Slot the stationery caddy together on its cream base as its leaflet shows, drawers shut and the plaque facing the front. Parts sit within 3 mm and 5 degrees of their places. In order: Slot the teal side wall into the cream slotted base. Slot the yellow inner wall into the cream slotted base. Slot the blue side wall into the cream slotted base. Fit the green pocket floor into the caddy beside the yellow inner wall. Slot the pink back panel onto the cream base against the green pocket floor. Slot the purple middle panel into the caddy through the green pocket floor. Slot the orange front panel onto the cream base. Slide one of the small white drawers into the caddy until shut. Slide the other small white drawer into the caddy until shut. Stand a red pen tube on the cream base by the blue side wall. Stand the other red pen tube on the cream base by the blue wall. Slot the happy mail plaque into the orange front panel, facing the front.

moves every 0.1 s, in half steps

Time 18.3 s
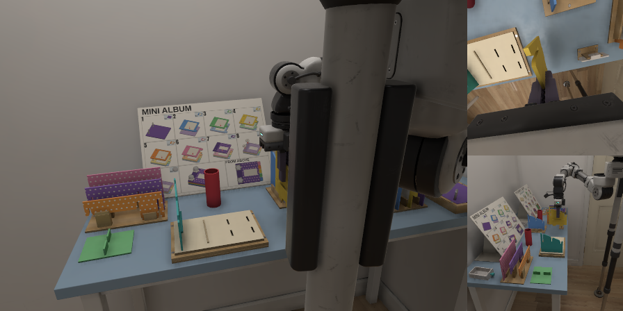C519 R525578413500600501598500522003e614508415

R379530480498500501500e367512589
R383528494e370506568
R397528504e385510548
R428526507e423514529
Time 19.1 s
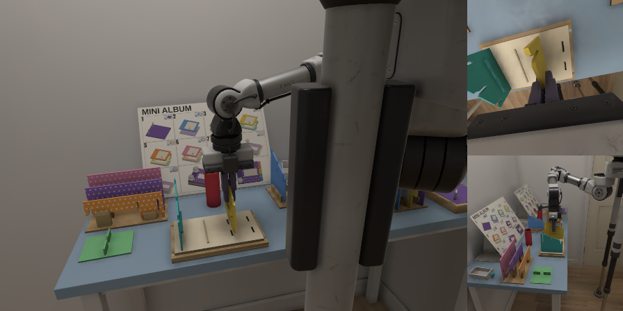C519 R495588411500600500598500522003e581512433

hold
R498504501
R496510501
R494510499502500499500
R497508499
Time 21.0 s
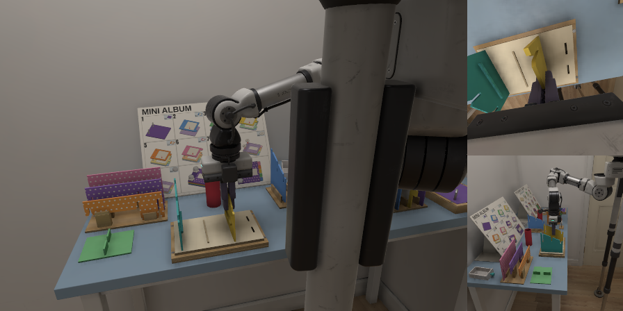C519 R494593411500600500598499522003e579514434

hold
R500502500500500500518
hold
hold
hold
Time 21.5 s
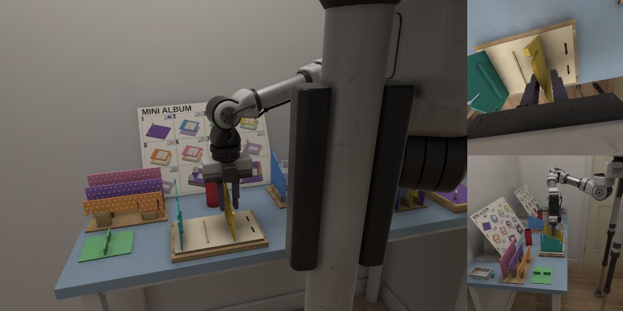C519 R494593411500600500598499522022e579514434

hold
hold
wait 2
R500476500
R500452500
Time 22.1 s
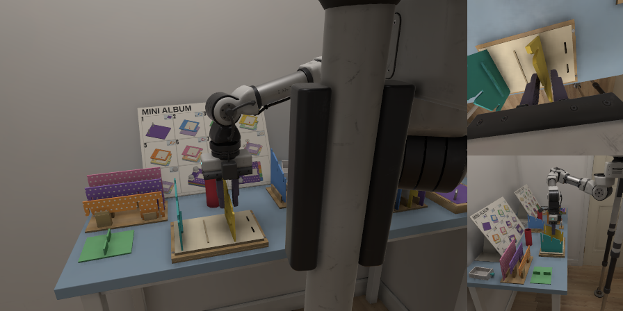C519 R494590411500600500598500522021e579513434

R500440500
R500436500500500500504
R505436504
R512440514
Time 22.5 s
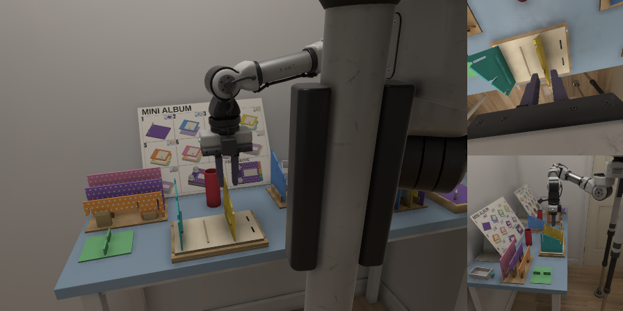C519 R494578411500600501598500522021e582507431

R533444543
R556450569
R572470586
R577494598
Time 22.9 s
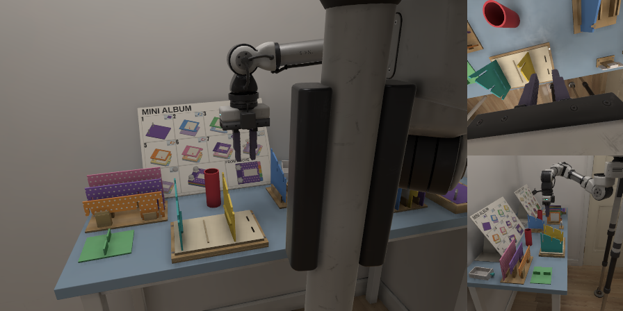C519 R505567425500600500598500522025e595505426

R578512599500500500500e571536477
R577522598
R575532594
R568536584
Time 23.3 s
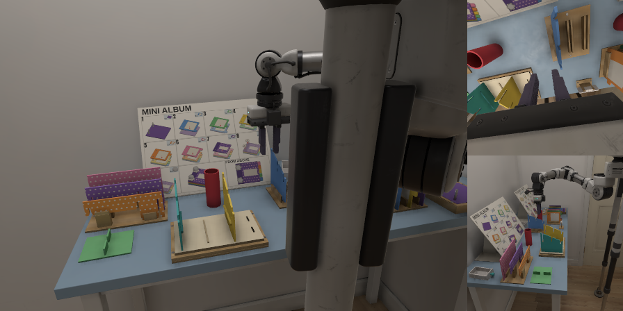C519 R524573448500600500598500522025e609513421

R550534560
R530526538
R512514518
R503506505
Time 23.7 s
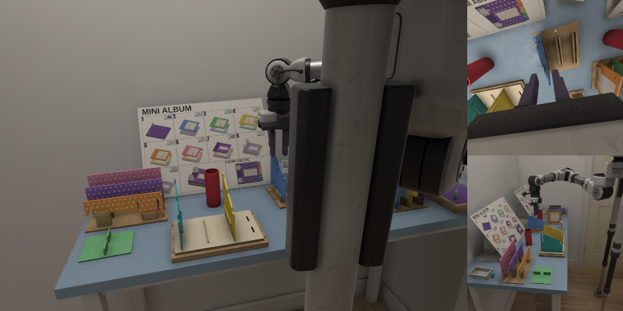C519 R530577455500600500598500522025e612517419

R500502500
hold
R500502500
R498518501
R498538501
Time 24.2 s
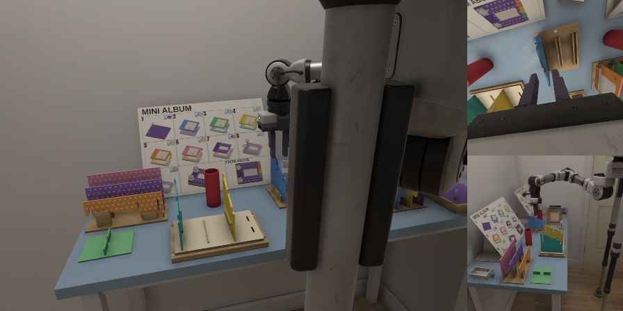C519 R530579455500600500598500522025e612517420

R498554501
R500562500
R500556500
R500540500
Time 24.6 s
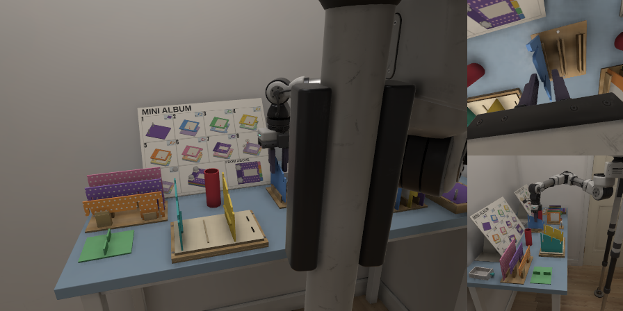C519 R530591456500600500598500522025e612523421

R500520500
hold
hold
R500500500500500500474
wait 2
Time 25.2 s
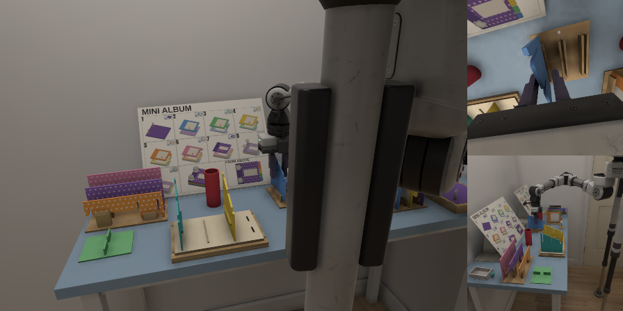C519 R530594456500600500598500522025e612524421

hold
hold
hold
hold
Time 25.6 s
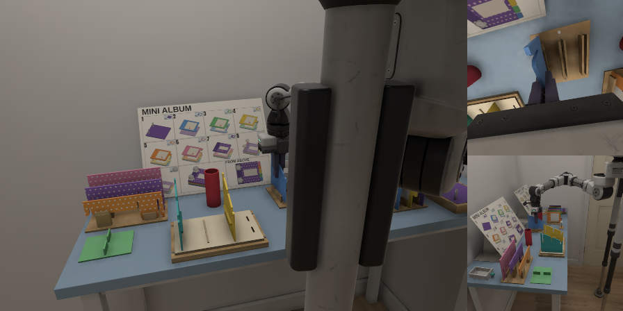C519 R530594456500600500598500522003e612524421

hold
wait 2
R500478500
R500454500
R499448498
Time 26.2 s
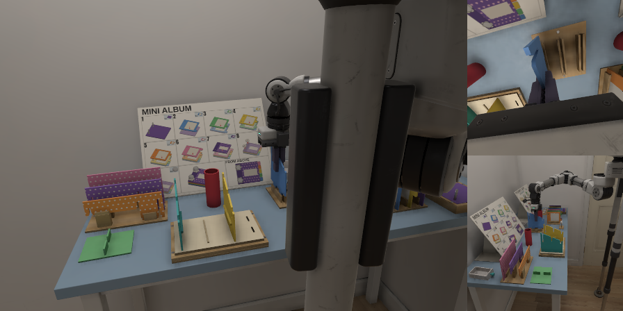C519 R530588455500600500598500522003e612522421

R498452494
R487454477
R473458453
R456474423
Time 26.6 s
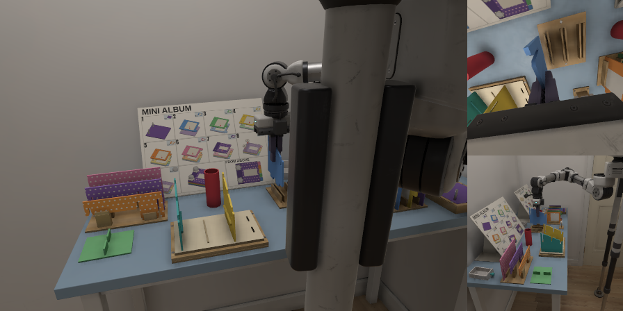C519 R526578448500600501598500522003e612516420

R446494401e476492514
R441512393
R441522393
R445528400
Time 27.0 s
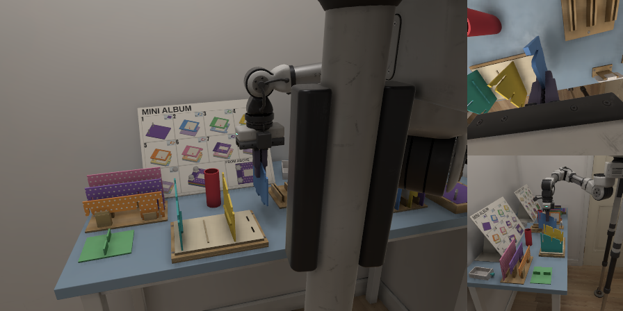C519 R513581425500600501598499522003e604514424

R453532411
R467532440
R482526469
R492516488497500499500
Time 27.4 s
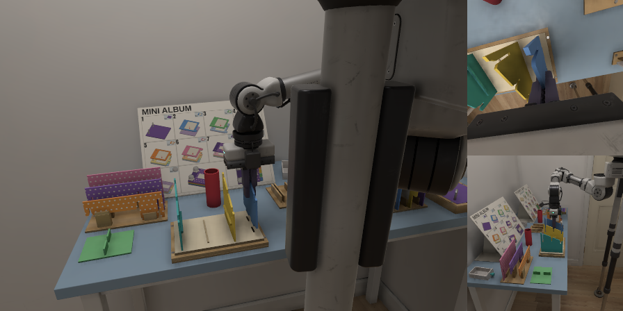C519 R507587414500600500598500522003e595515429

hold
R500500500
hold
hold
R500506500501500502500
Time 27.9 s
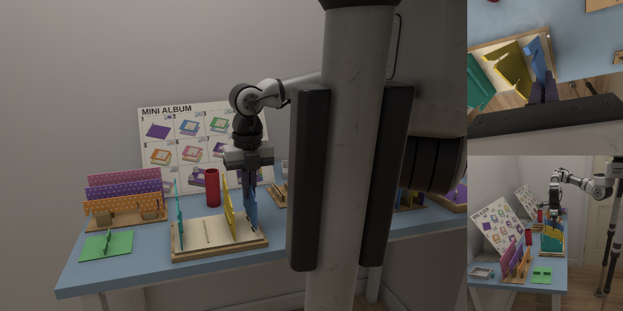C519 R507588414500600500598500522003e594515429

R500510500503500501500
R502510499
R502508499
R500506500
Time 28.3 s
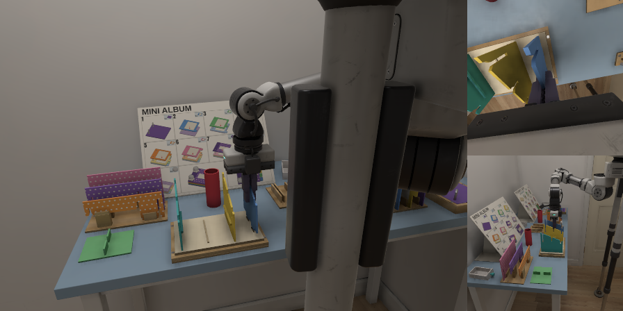C519 R507590414500600501598499522003e594516429

R500506500
R500508500
R500508500
R500506500
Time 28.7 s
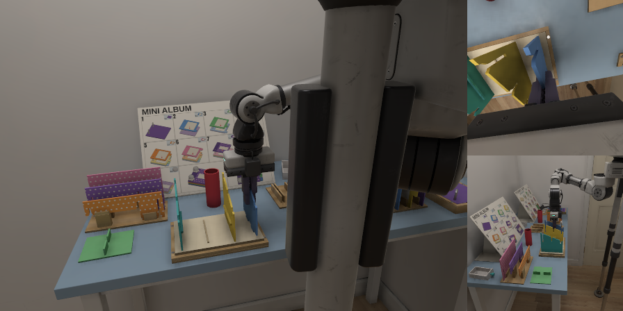C519 R507591414500600501598500522003e594516430

hold
R500500500
hold
R500500500
R500504500
R500510500
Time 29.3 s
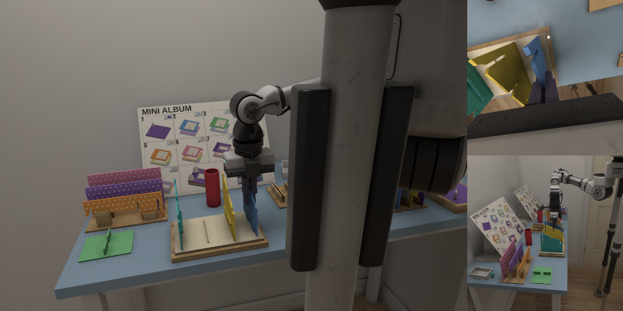C519 R507592414500600501598500522003e594517430

R500510500
R500506500
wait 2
R500502500
R500500500500500500518
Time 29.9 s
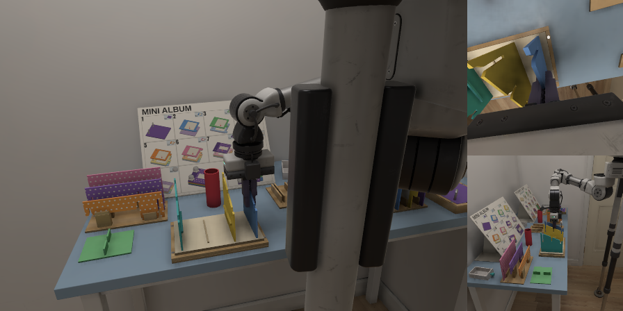C519 R507593414500600501598499522003e594517430

hold
hold
hold
hold
hold
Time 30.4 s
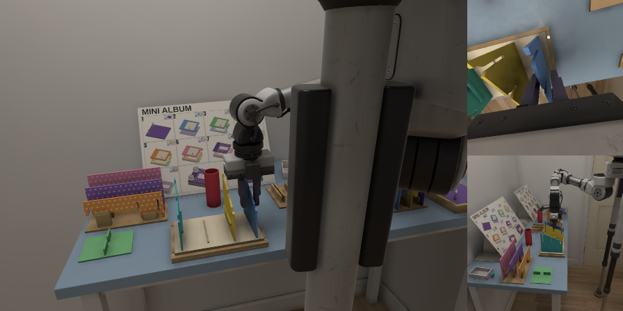C519 R507593414500600501598499522021e594517430

R500474500
R500448500
R500438500
R498438497500500500506e504478492
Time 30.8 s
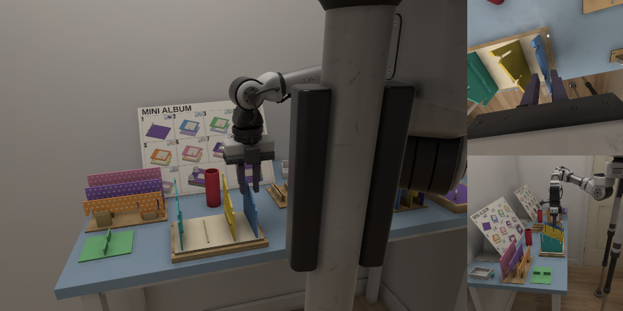C519 R507582414500600501598500522021e595513428

R488438493
R471440486
R435450471
R403462459500498500500
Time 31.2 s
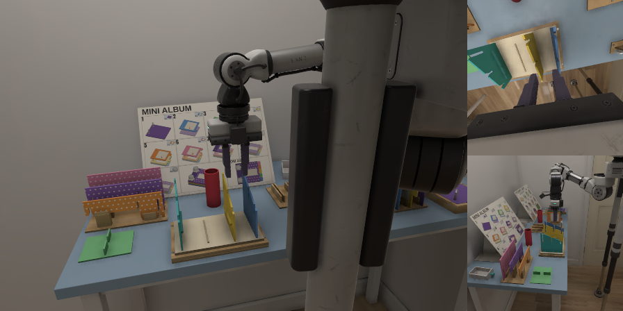C519 R497570409500600501597499522027e587507429

R382480456e366508534
R375498461498498501500e357532531
R372514467e360524514
R370522478e366512498
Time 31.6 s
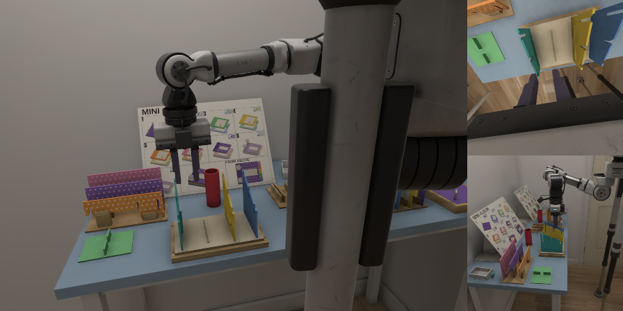C519 R469571401501600500597499524027e557509434

R370530488e372520489
R372538499501498502500
R376546508499498503500
R379552516
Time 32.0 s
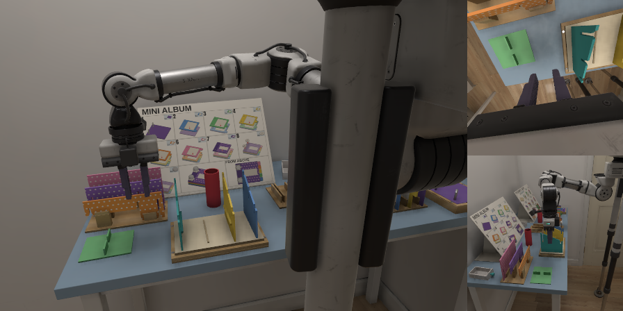C519 R442579401501600499597499524027e530515430

R384564524
R394574528
R417580527502498503500
R442580522
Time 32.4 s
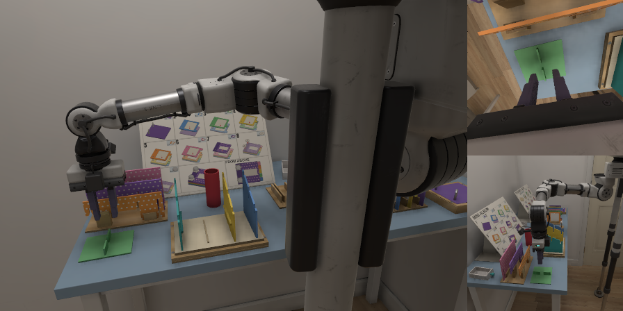C519 R421595405501600500597499525027e510525423

R469564516
R489544509
R497522507
hold
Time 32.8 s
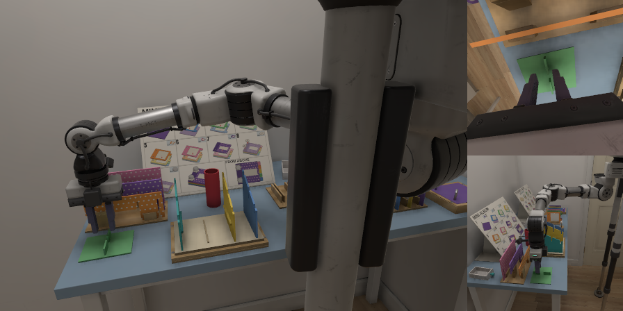C519 R419603407500600500597500525027e507531421

R501500502
hold
R501502502
R505514504
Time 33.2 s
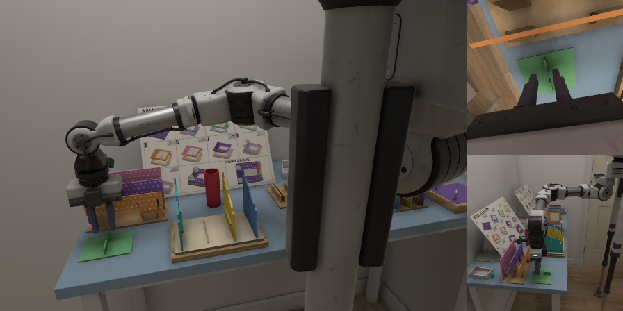C519 R419604407500600500597500525027e507531421

R506526506
R505534504
R502534503
R501520502
